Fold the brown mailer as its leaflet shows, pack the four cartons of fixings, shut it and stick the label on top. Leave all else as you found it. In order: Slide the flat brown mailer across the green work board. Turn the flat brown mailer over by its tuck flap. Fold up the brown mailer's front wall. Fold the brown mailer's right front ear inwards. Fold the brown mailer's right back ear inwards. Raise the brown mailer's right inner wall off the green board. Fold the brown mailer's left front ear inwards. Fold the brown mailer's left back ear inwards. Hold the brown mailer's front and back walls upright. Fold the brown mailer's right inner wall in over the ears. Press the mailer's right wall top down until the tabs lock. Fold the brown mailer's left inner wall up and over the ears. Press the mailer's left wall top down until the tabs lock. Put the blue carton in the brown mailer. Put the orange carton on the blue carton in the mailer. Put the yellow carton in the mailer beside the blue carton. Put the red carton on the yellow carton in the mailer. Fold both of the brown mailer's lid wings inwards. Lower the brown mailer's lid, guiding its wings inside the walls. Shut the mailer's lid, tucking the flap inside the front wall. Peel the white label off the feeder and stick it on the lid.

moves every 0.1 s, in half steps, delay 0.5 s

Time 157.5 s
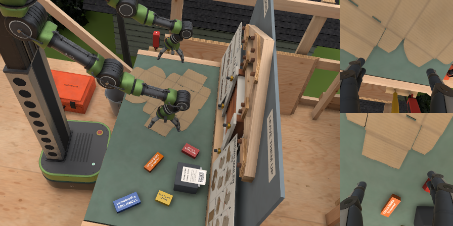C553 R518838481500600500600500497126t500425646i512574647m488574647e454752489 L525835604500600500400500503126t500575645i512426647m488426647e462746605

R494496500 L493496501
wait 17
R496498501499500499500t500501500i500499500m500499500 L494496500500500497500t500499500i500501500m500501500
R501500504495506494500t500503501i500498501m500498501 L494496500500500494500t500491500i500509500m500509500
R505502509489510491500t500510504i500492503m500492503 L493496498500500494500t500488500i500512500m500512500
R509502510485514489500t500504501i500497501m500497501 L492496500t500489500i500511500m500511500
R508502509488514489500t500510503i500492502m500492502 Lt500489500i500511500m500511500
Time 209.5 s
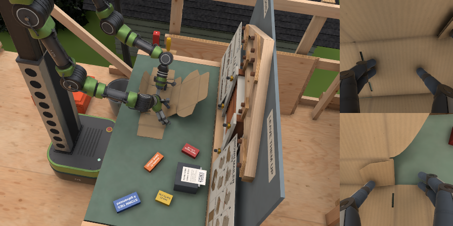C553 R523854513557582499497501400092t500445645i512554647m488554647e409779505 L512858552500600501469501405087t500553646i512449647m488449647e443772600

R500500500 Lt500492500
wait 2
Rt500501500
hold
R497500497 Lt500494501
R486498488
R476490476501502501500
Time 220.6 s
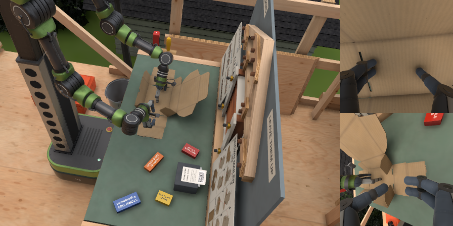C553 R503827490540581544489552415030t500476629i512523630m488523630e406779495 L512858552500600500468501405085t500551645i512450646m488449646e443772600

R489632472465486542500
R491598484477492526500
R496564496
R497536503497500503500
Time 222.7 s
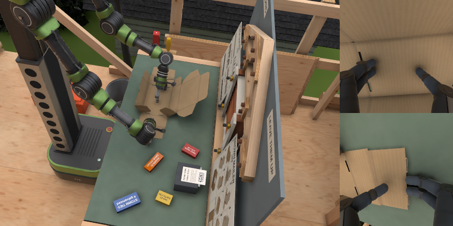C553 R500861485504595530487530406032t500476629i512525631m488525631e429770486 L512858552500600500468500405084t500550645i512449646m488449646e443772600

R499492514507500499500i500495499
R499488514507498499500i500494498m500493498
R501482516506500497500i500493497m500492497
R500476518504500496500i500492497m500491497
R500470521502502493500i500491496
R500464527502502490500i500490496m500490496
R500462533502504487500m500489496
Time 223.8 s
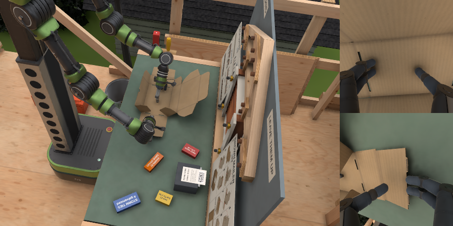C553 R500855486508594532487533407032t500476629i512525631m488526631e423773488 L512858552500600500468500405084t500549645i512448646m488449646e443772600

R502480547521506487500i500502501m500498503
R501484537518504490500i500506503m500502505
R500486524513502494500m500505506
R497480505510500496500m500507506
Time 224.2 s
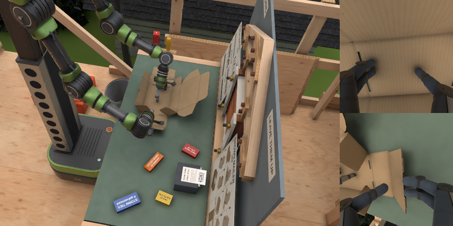C553 R501847493518591536488539409023t500476629i512517628m488516625e416776493 L512858552500600500468500405084t500549645i512448646m488449646e443772600

R496478487m500508505
R492488459504502499500i500501500m500507503
R492504440i500501500m500504500
R493510447503500500500m500502499
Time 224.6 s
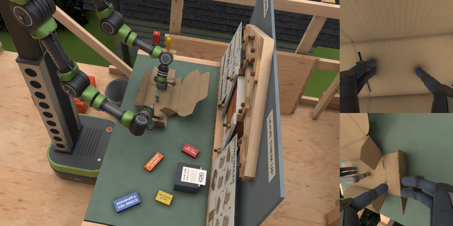C553 R502844498523587543488547412025t500476629i512521630m488515628e413778494 L512858552500600500468500405084t500550645i512449646m488449646e443772600

Rm500500498
hold
hold
hold
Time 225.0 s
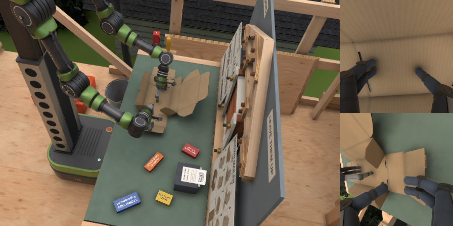C553 R501842491524585546488550414030t500476629i512523631m488523632e414777492 L512858552500600500468500405084t500550645i512449646m488449646e443772600

R499532474500498503500
R497562452503498506500
R498576453502496509500
R500570482501494513500
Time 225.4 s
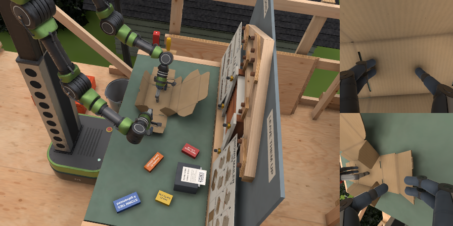C553 R500843489524585547488550414030t500476629i512523631m488523631e415776490 L512858552500600500468500405084t500549645i512448646m488449646e443772600

R502552514495492512500
R502536536488494511500
R504522553478498506500
R505514563472502501500
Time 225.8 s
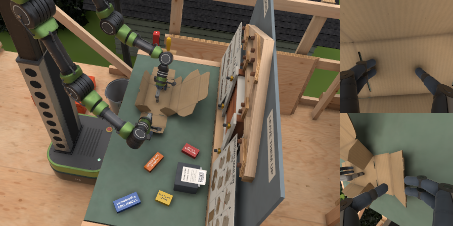C553 R500852482520585549488551415030t500476629i512523631m488523631e423772483 L512858552500600500468500405084t500549645i512448646m488449646e443772600

R507504571469504495500
R507498571472504493500
R508494560485504492500
R506494543500502494500
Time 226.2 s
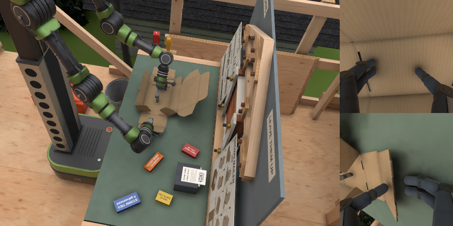C553 R501859488513590542488544411030t500476629i512523631m488523631e429769483 L512858552500600500468500405084t500549645i512448646m488449646e442773600

R505482530509502498500
R503468524510500499500
R501452526509500498500
R501444528507500499500i500497499
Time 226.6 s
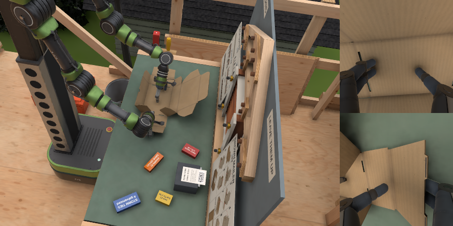C553 R502859499517594528487531406030t500476629i512524631m488523631e418776495 L512858552500600500468500405084t500549645i512448646m488449646e443772600

R504444537507500499500
R505446544507500499500m500497499
R506452551507498499500i500497499
R507458553510498499500
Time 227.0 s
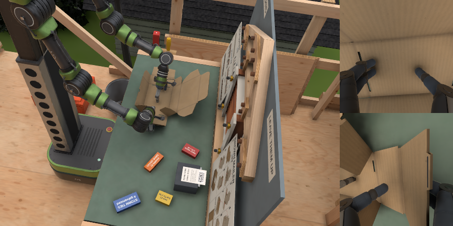C553 R503853503519593533487536407032t500476629i512525631m488525631e415777497 L512858552500600500468500405084t500549645i512448646m488449646e443772600

R507468553510500499500m500497500
R506476551510500499500i500498500
R506482548507500499500i500499500
R506488543507500499500i500501501
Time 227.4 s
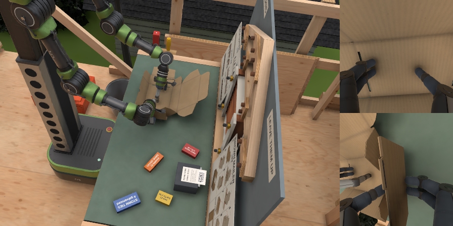C553 R504844510519591536487539409030t500476629i512523630m488524630e411779499 L512858552500600500468500405084t500549645i512448646m488449646e443772600

R500492503506502495500m500496498
R494490449505506488500
R491472406504510480500i500501500m500495497
R490448390503512476500
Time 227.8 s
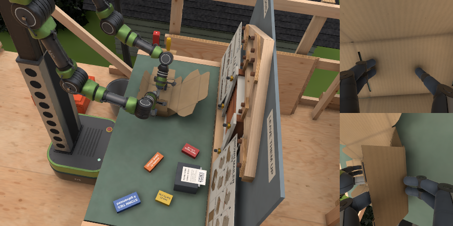C553 R505840518519589541488543411030t500476629i512521630m488524632e410779501 L512858552500600500468500405084t500549645i512448646m488449646e443772600

R492436386504512478500
R495440384507512481500m500501501
R496458409505508488500m500502501
R499478448
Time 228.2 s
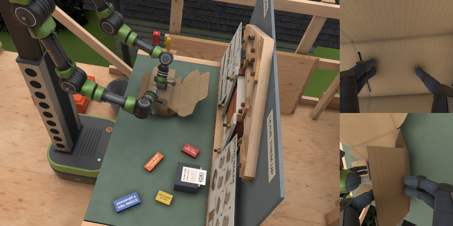C553 R504836510528586543488547413029t500476629i512523631m488521630e408779500 L512858552500600500468500405084t500550645i512449646m488449646e443772600

hold
R500500497500500500500
hold
hold
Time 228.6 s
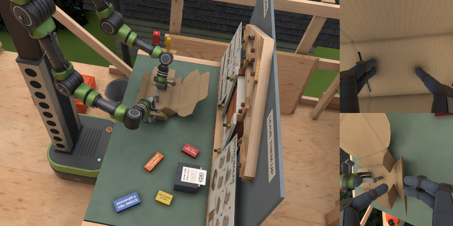C553 R504827494539581543488551415029t500476629i512523631m488521630e405780497 L512858552500600500468500405084t500549645i512448646m488449646e443772600

R486494526492500500500t500498500i500502500m500502500 L490504504
R472490555483498502500t500490501i500510501m500511501 L487484504
R458492602466498504500t500482512i500518512m500519512 L483454505500502497500
R453496636455498503500t500479516i500524516m500524516 L480418510498502489500i500501500
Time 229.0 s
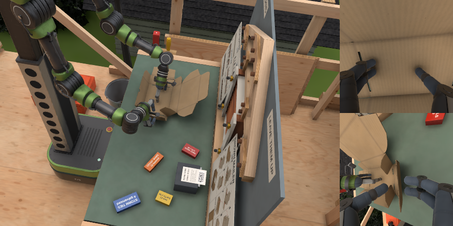C553 R504827491540581543488552415029t500476629i512523631m488522630e406779496 L512858552500600500468500405084t500549645i512448646m488449646e443772600

R467512658446496503500t500478513i500519512m500519512 L471398521500506476500t500501500m500499501
R490534659445496504500i500511505 L460396533503514465500t500504500i500497500m500496501
R523560643449496503500t500491502i500508502m500508502 L455414549514528453500m500497500
R546584620456498502500 L456434561523542445500
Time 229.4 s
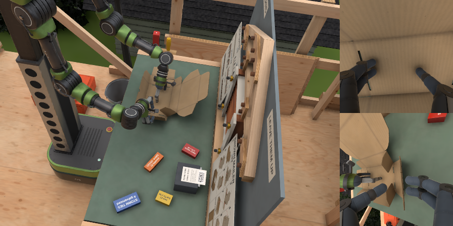C553 R500826499539585536488543411046t500468632i512531634m488531633e399781501 L511856552500600501468501405085t500551646i512449647m488450646e440774601

R553602586469498501500 L455456573534556442500
R546612558480498502500i500501500 L455470581541568444500
R534608529490498501500 L453480588548574449500
R521598511 L451484589552576453500
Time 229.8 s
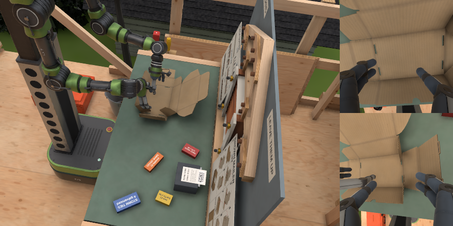C553 R497831525536593507489511401086t500447645i512550646m488550646e390782507 L505839557519598502462509408090t500554646i512448647m488447647e423780608

R510572502 L454488587552574459500
R503548497 L459498580550570466500
R500524497 L471520566542558475500
L483542550532544482500
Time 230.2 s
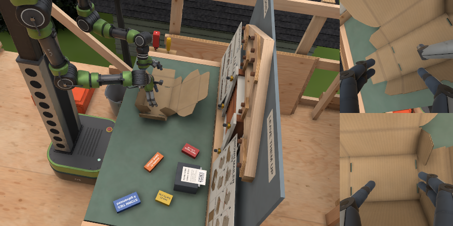C553 R506849536535594493490496401092t500445646i512554647m488554647e401781509 L499833571553585508440544433092t500555646i512447647m488447646e403782617

L498556531519526491500
Rm500499501 L506558516
L508540503
L504520499
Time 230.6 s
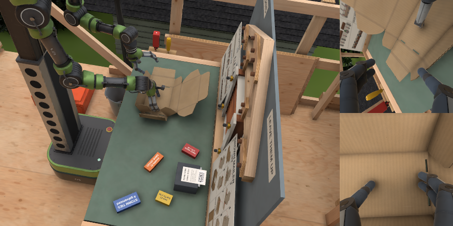C553 R508857537536593493491496401092t500445645i512554647m488555646e405780510 L492832587574568503434573482092t500555646i512447647m488446646e386780625

hold
Rm500498501
hold
Rt500499500
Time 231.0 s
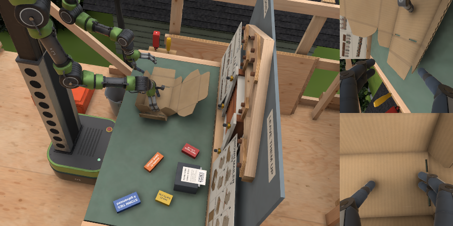C553 R508857537536593493491496401092t500445645i512554647m488555646e405780510 L492841589576565500435575492092t500555646i512447647m488446646e384779625

Rm500498502
L504502499
L506502497
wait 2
Rm500498501
Rt500499501
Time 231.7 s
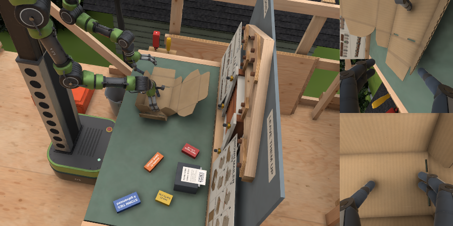C553 R508857537535593493490496401092t500445645i512554647m488555646e405780510 L492841589576566501435575492092t500555646i512447647m488446646e384779625

hold
L515504505490498507500
Rm500497501 L540508518469494517500
L565514525450492528500
L578516518439492536500
L579520501436492539500
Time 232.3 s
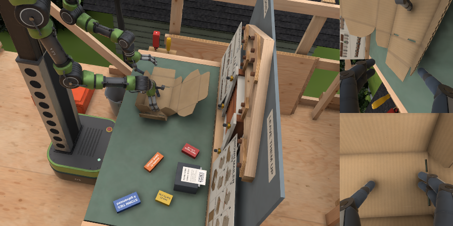C553 R508857537536593493490496401092t500445646i512554647m488554647e405780510 L493841589575566500435575491092t500555646i512447647m488446646e385779625

L572524481441490542500t500499500
L557526465454486547500
L539526451472480555500
L521524446492472560500
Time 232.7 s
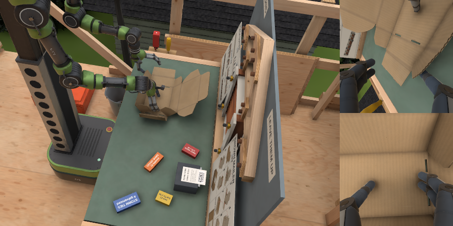C553 R508857537536593493491496401092t500445646i512554647m488554647e405780510 L502844592563575483424557469093t500556646i512447647m488446646e393781618

Rt500499500 L503522444508466563500
L489520446515462562500
L476518452521460559500
Rt500499500 L464514460524458557500
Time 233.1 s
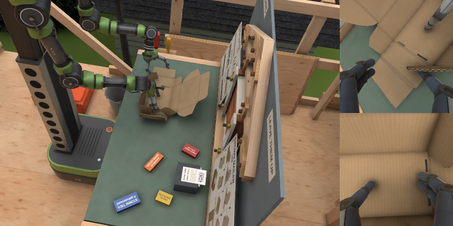C553 R508857537535593493491496401092t500445646i512554647m488554647e405780510 L511849586542585468416523450092t500555646i512447647m488446646e416781616

L454510469530454554500
L456506478526460544500
L472504487517474528500t500502499
L492502497504494507500
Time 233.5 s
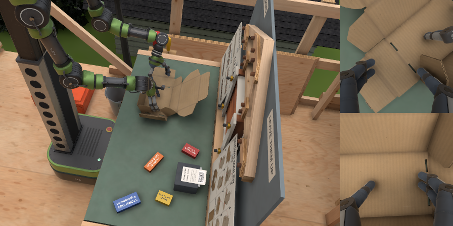C553 R508857537535593493491496401092t500445646i512554647m488554647e405780510 L509852578518596480424501435091t500554646i512447647m488446646e430778612

L514498506492512488500
L529486517482528471500t500502500
L541464531474540453500
L543438536473542446500
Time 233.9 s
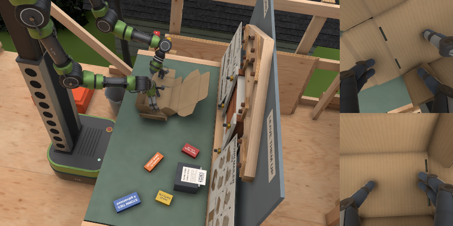C553 R508857537535593493490496401092t500445645i512554647m488554646e405780510 L502854574494600497442493419091t500554646i512447647m488446646e435777609

L542412535479532449500
L540398521488510465500t500499500
L540394502498482486500
L546402486505454506500
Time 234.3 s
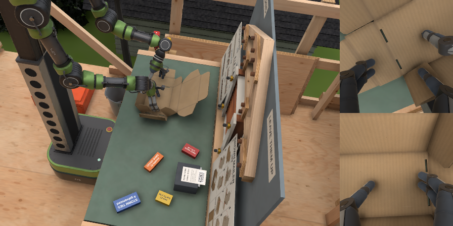C553 R508857537535593493490496401092t500445645i512554647m488554646e405780510 L506851576506599488431496428093t500556645i512447647m488446646e432778611

Rm500497501 L552420477509432522500
L559446485508416530500
L566476505507410534500
Rt500500501 L570506534504408537500
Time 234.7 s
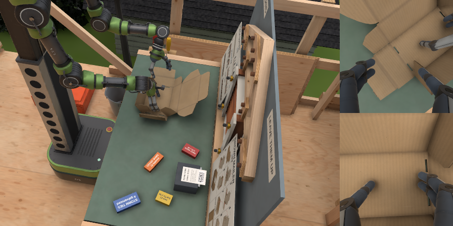C553 R508857537535593493490496401092t500445645i512554647m488554646e405780510 L514833580528594479427506432092t500556645i512447647m488446646e426779614

L574536565501408537500
L572562583499414535500
L567582590497424532500
L555598574496438525500
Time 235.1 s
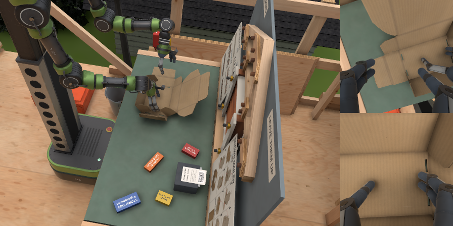C553 R508857537535593493490496401092t500444645i512554647m488554646e405780510 L524824579517598495467501405092t500556645i512447647m488446646e435777611

L542612543496454517500
L525612510498472510500
Rt500500499 L509592484
Rm500496502 L494558481499506493500
